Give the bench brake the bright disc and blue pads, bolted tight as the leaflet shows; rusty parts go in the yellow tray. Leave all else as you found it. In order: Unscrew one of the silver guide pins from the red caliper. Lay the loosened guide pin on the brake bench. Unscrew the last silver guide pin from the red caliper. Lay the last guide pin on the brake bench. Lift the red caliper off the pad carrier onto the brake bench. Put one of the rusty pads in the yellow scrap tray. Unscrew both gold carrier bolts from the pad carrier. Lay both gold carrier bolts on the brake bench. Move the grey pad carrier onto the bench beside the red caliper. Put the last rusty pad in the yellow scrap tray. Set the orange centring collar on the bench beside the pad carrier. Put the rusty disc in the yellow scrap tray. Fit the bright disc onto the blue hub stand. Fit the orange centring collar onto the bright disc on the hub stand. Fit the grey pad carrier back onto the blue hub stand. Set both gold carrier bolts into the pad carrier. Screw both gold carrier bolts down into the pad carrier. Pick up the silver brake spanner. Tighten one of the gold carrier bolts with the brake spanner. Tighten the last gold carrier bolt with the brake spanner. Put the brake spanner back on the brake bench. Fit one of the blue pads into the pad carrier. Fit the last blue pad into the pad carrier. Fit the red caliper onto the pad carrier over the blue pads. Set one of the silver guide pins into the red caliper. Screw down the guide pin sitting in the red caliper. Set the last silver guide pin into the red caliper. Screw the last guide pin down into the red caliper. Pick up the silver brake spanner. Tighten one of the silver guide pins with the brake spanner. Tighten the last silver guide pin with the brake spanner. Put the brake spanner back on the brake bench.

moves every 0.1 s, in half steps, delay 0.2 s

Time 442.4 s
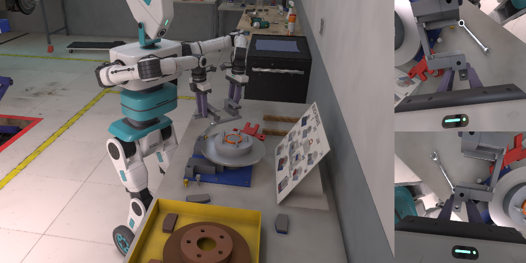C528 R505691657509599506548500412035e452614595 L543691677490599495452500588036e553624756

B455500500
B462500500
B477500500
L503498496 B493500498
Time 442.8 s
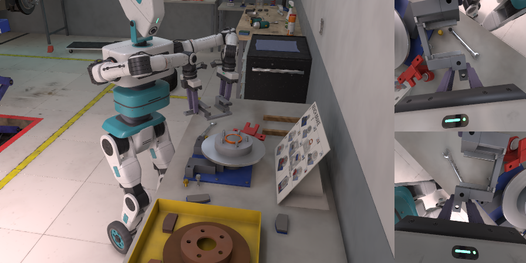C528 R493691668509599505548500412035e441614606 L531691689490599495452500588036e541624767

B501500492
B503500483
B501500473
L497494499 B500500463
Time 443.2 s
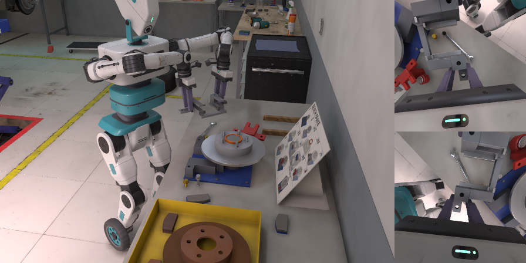C528 R488691672510599505548500412035e435614610 L526691693491599495453500588036e537624770

B499500455
R499498498 B500500447
L497496499 B500500440
B500500434
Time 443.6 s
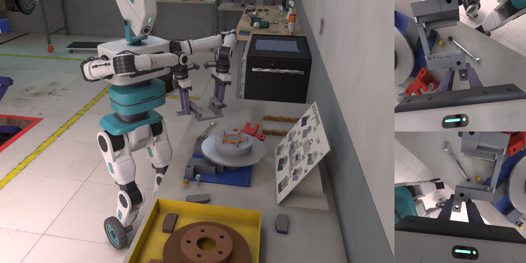C528 R484691664510599504538500407035e424614608 L524691680490599496463500593036e543624756

L497496499 B499500429
B499500425
R498496501 L497496499 B500500422
B500500420
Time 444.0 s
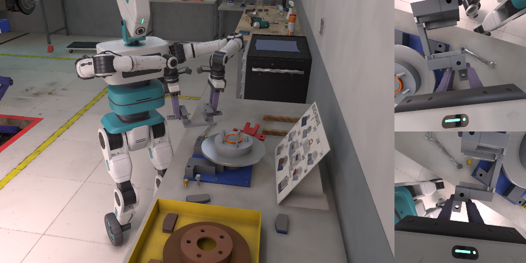C528 R473691651511599502519500402035e403614608 L515691659489599498482500598036e549624730

B500500420
B500500421
B500500422
L500496500 B500500425
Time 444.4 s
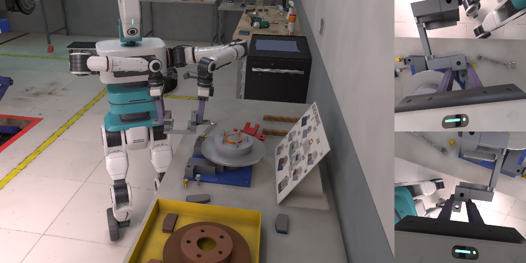C528 R459691640511599500497501400035e379614614 L502691638489599501503500600036e550624697

B500500430
B500500435
B500500441
B500500448
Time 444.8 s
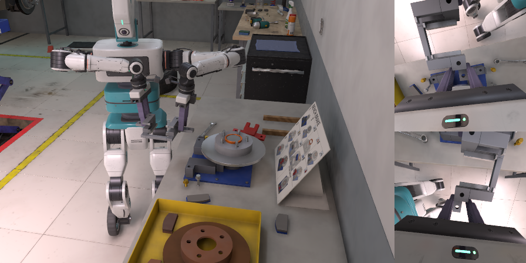C528 R438691631511599497472501404035e357614624 L480691618490599504529500596036e543624666

L501496502 B500500456
B500500465
R503496501 B500500474
B500500484
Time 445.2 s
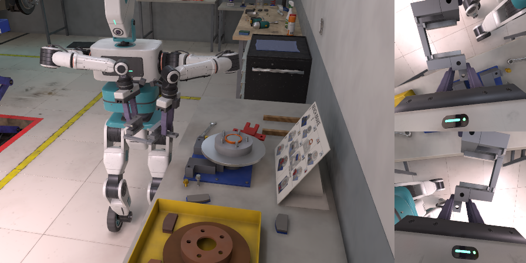C528 R426691628510599496458501409035e344614635 L465691610491599505543500591036e533624646

R503496501498498501500 L503496501 B501500493
B503500499
B509500501
B517500500
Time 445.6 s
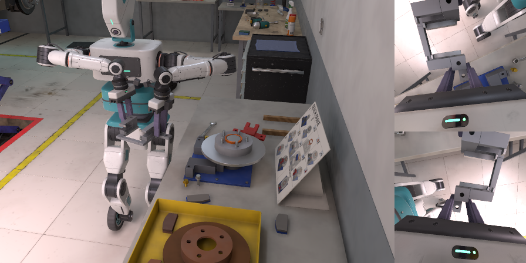C528 R420691628510599495452500412035e340614639 L458691607491599506549500587036e530624640

B525500500
B531500500
B537500500
B543500500
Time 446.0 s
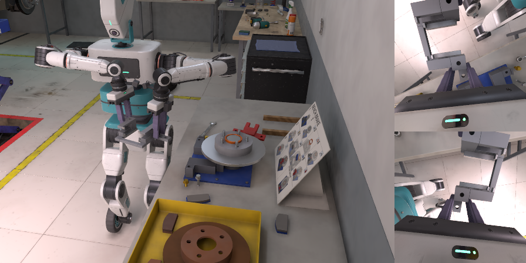C528 R420691623510599495452500412035e339614632 L457691602491599505548500588036e529624634

B549500500
R499498498 B554500500
B559500499
B563500499
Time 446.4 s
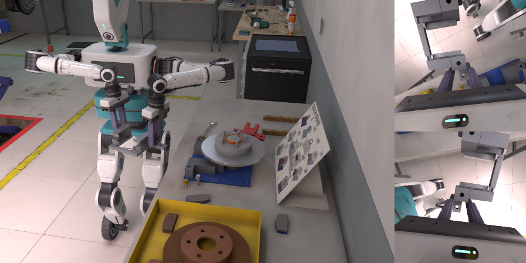C528 R416691603510599495452500412035e335614614 L454691582491599505548500588036e525624616

B566500500
B568500500
B570500500
L498496501 B571500500
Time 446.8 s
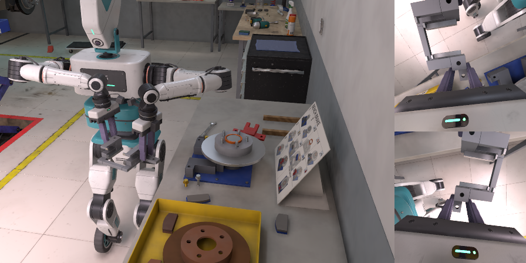C528 R411691576510599495452500412035e330614587 L448691555491599505548500588036e520624589

B571500500
B571500500
B570500500
B568500500
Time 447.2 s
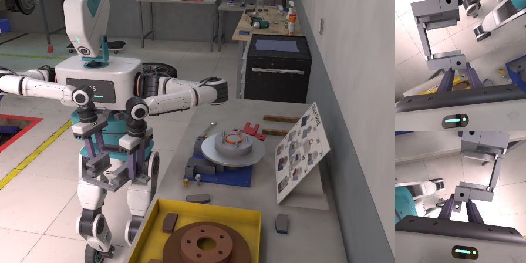C528 R405691549510599495452500412035e324614557 L443691528491599505548500588036e514624558

B566500500
B563500500
B558500500
B553500500
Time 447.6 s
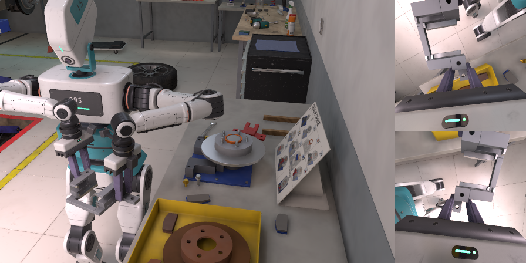C528 R399691516510599495452500412035e318614527 L437691495491599505548500588036e508624528

B548500500
B543500500
B537500500
B531500500
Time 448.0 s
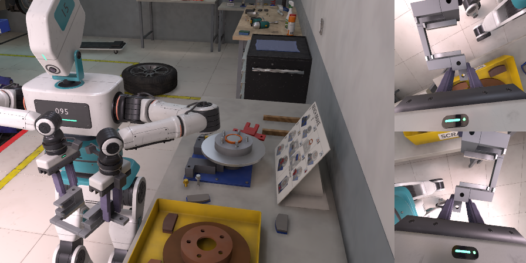C528 R395691495510599495452500412035e314614504 L432691474491599505548500588036e504624505

B524500500
B516500500
B509500500
hold
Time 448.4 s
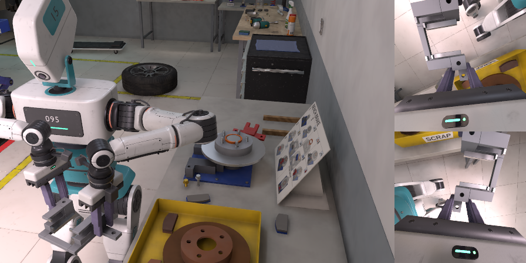C528 R392691478510599495452501412035e311614490 L429691457491599506548500588036e501624491

B500500504
B500500510
B500500516
B500500522
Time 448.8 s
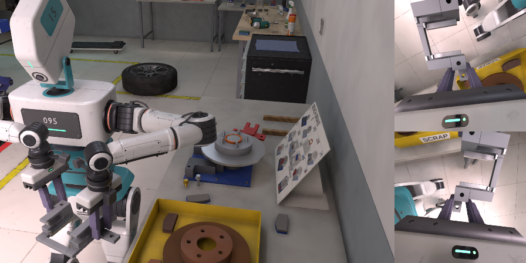C528 R391691476510599495452500412035e311614487 L429691456491599505548500588036e501624489

B500500527
L501496502 B501500533
B501500538
B500500543
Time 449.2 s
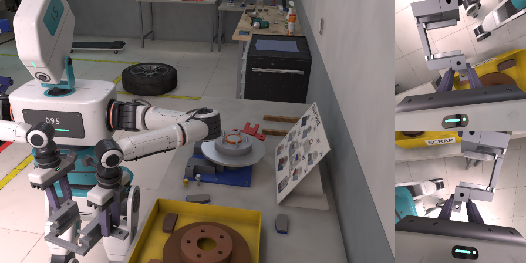C528 R396691477510599496457500410035e316614483 L435691458491599505543500590036e505624497

R501496502 B500500548
B500500553
B500500557
B500500561
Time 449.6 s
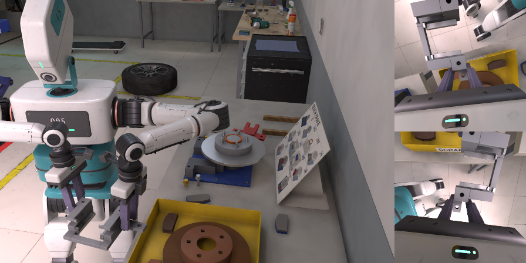C528 R408691479511599497470500405035e326614474 L449691466490599503530500595036e513624513

L501496502 B500500565
B500500569
B500500573
B500500575
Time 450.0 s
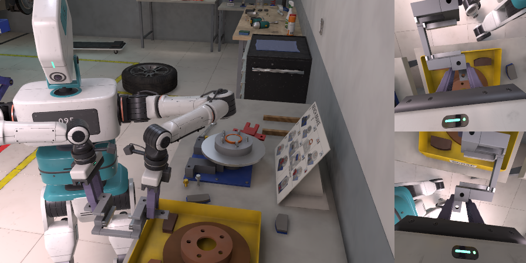C528 R423691485511599499488500401035e344614465 L465691480489599502512500599036e519624537

B500500577
R500496500 B500500580
B500500582
L498496501499500498500 B500500583
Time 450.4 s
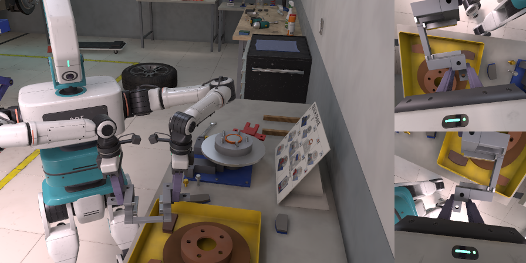C528 R439691495511599501511500401035e366614458 L482691500489599499489500599036e521624569

L498496501 B500500584
B500500585
B500500585
B500500585
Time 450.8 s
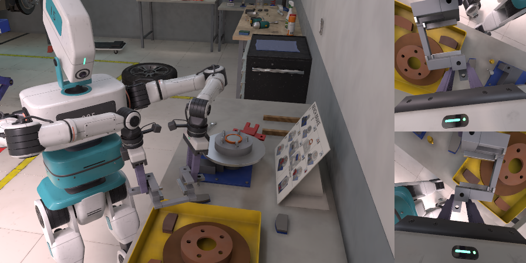C528 R454691511510599504536500407035e393614457 L494691526490599496464500593036e515624603

R498496501498500501500 B500500584
B500500583
B500500582
B500500580
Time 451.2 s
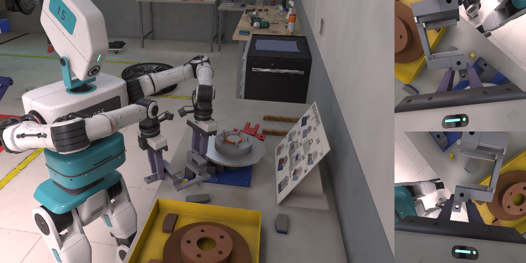C528 R463691528509599506556500417035e420614463 L499691552491599494444500583036e499624635

B500500578
B500500575
B500500572
B500500569
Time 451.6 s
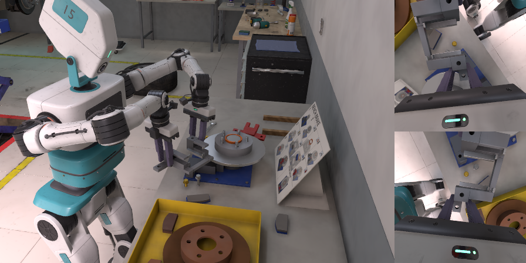C528 R469691551507599508577500436035e443614474 L497691584493599492423500564036e478624661

B500500566
B500500562
B500500557
B500500553
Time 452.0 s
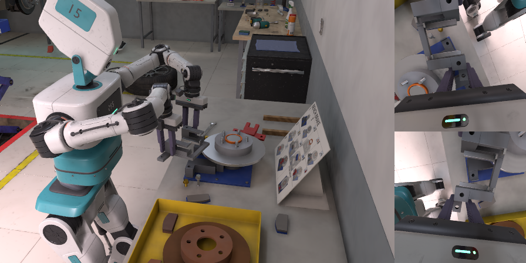C528 R469691569505599510589500454035e460614488 L489691607495599491411500547036e454624678

L501496497 B500500548
B500500544
B500500538
B500500533
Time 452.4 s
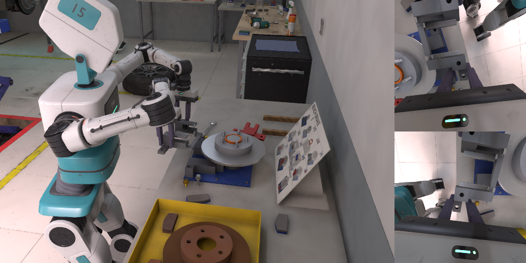C528 R467691581503599510594500467035e471614502 L481691622496599490406500533036e434624688

R499496498 B500500528
B500500522
L501496497 B500500516
R501498497 B500500510
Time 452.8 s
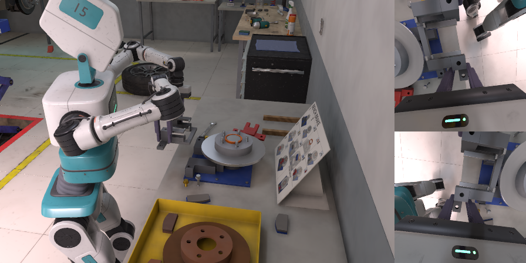C528 R464691591502599510598500479035e476614511 L473691633498599490402500521036e421624693

B500500505
hold
hold
R505514497 L506514499
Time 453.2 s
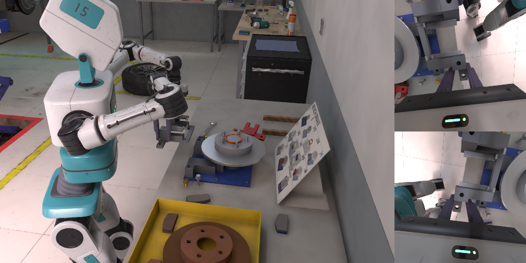C528 R463691594502599511598500482035e478614514 L471691636498599490402500518036e416624694

R514536497 L516536496
R524560494497502499500 L527560495499502498500
R528570494 L533572493
R524562494 L527562492499502498500
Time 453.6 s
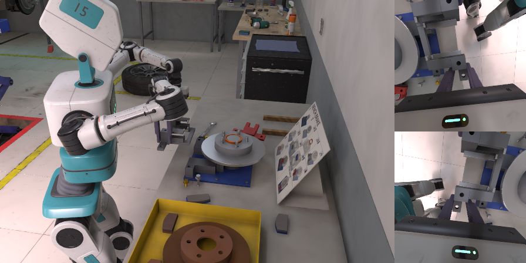C528 R464694593502599511598500482035e479617513 L472694636498599490402500518036e418625693

R518544495 L519544494
R509520495499500498500 L511520496
R502504499
hold
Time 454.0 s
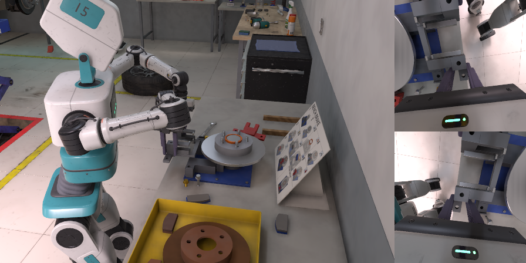C528 R470708592502599510598500481035e481624513 L478708635498599489402500519036e424630691

hold
R511500496499504498500 L518500495501504497500
R525506491499506498500 L535504490501506497500e532492480
R537506489499504498500 L545504487501504497500
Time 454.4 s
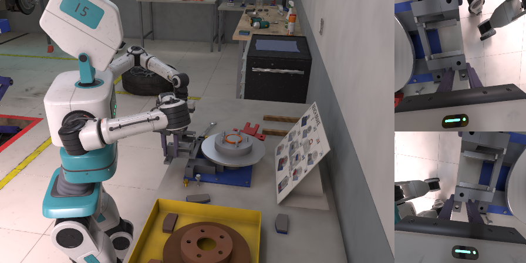C528 R470710592502599510598500481035e481625513 L479710634498599489402500519036e425630691

R544502489499502498500 L548502488501502497500
R549500489 L551498488
R547498490 L549496489
R538496491 L538496491
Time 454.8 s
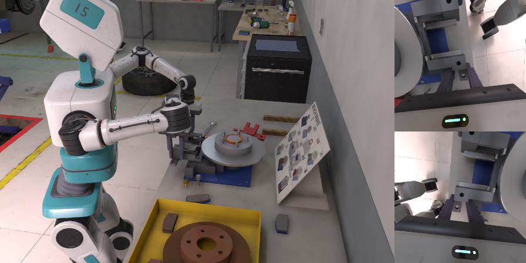C528 R478712590503599510597499478035e481626511 L488712632498599489403501523036e432629686

R524496494 L527496495
R512496500 L513496500
R505496504 L505494504
R504496503499496498500 L500494504501496497500
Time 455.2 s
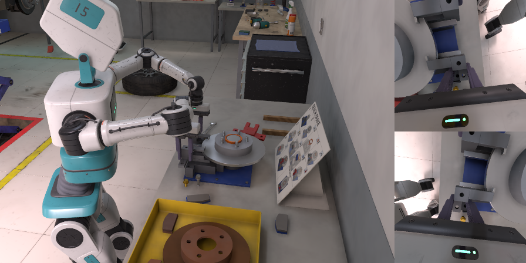C528 R486712588503599510597500477035e482627509 L496712630498599489403501523036e438630682

R509496500500494500500 L501494502502494499500
R518496495 L511496496
R526496493 L524496494
R526496493 L526496493
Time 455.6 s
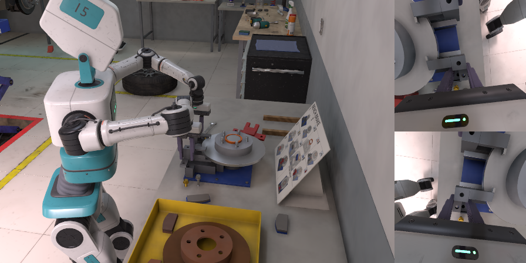C528 R488712589503599510598499480035e482628509 L497712631498599489402501521036e438630682

R520496496 L520496496
R512498498 L511498499
R506498499 L506498499
R506500499499500498500
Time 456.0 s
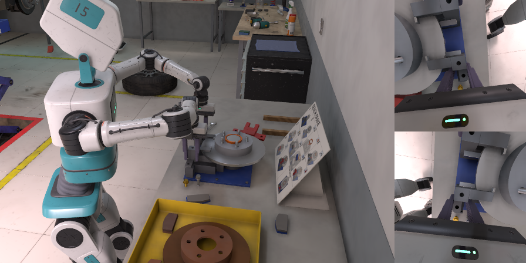C528 R493712588502599511598500480035e482629508 L501712630498599490402500520036e442630679

R504502500499500498516 L506502499499500498516
hold
hold
hold
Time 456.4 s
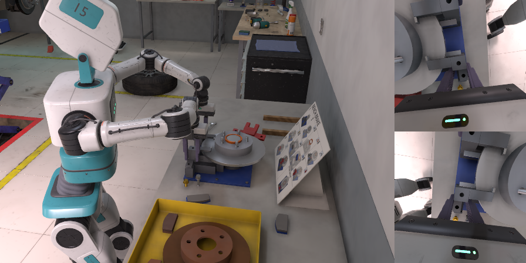C528 R493712588502599511598500481035e482629508 L501712630498599490402500520036e442630678

hold
hold
L496502502
hold
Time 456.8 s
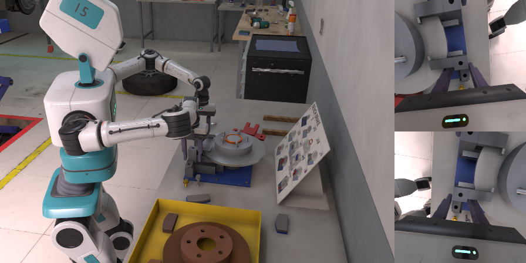C528 R494712587503599510598499480051e482629508 L503712629499599489402501520052e443630678

hold
hold
R500478500 L498478501
R500454500 L500454500
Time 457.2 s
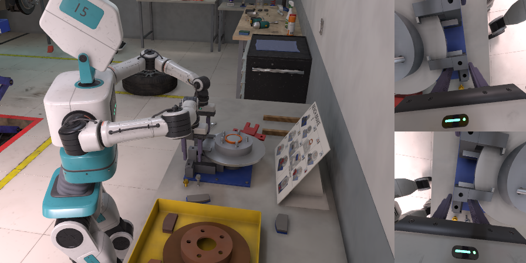C528 R494712588503599510598499481051e482629508 L502712630499599489402501520052e442631678

R499432498 L500432500e495466498
R498432492500500500490 L501426502501496502497
R490478460496498502500e496476468 L507450517502468504500
R480538422490494503480e501502447 L512484534506440506500
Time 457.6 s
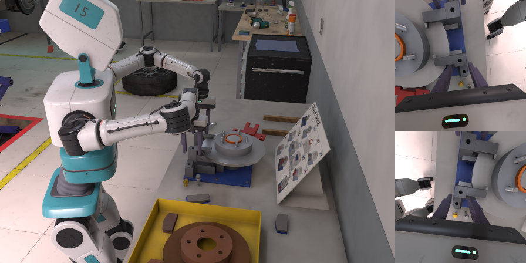C528 R493704587503599510598499480051e481625507 L502704630499599489402501520052e441627679

R475566404488494502500e501518436 L514502542506426506500
R474566407488494502496e499518439 L514506542506424506492
R480550429492494502500 L513510541505424504500
R486532453495496503500 L513514536506426503497
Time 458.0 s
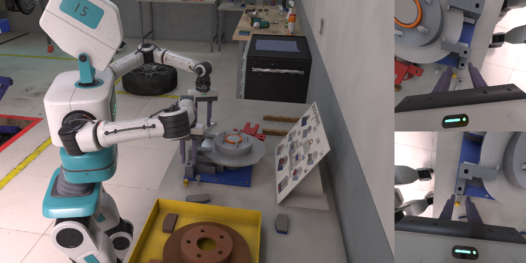C528 R490707573502600505599499484031e481624497 L504697636498600491402497482049e440623679

R492516477 L511524533506426503500
L509530529505424504497
L508534527504424503500
R500500500 L510534526505424502496
